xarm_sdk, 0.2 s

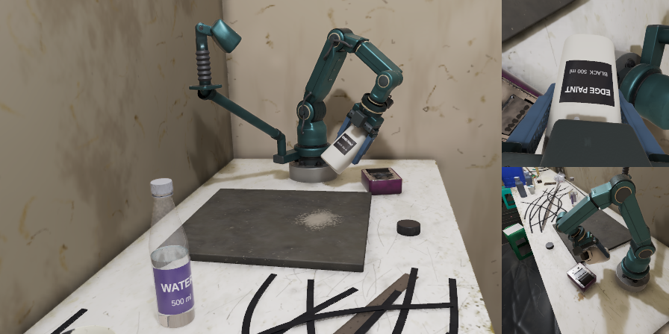R 149 -38 106, -53 0 -85, -85 8 53, 68. Camera 896 -1140 427, -69 67 -26, 71 70 -6
arm.set_servo_cartesian([149.3, -37.8, 106.0, 148.0, -2.5, -93.6])
arm.set_gripper_position(718)

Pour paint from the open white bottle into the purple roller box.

arm.set_servo_cartesian([135.4, -42.0, 94.2, 142.3, -9.8, -91.7])
arm.set_gripper_position(607)
